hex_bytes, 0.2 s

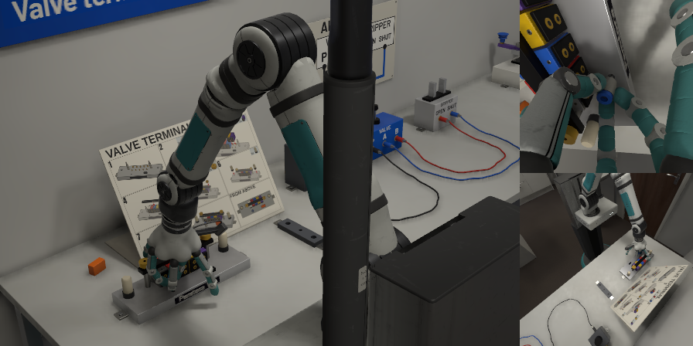R -215 876 1260, -16 97 16, -52 6 -85, 12, tips 0 -14 146, 89 -29 146, 8 12 147, -8 12 146, -88 -28 145. Base. Camera 935, -2 45 89, 100 3 0

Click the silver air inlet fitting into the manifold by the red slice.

80B804823800800800FFF8008008008008008007FF7FF7F3800800800800800800800800800
